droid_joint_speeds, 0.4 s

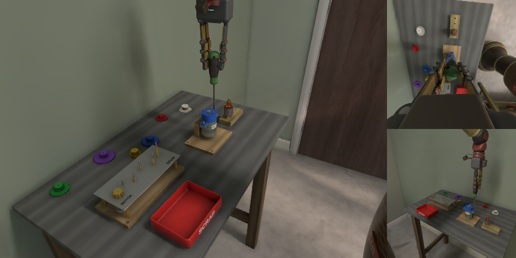R joints 32 29 23 69 0 60 66, 620 -363 263, 0 1 -100, -99 15 0, 32. Torso joints 260. Camera 440 419 550, 26 -80 -55, -96 -29 -3

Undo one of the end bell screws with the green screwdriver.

[-0.01, -0.01, 0.01, 0.01, -0.01, -0.02, -2.07, 1.00, 0.000]
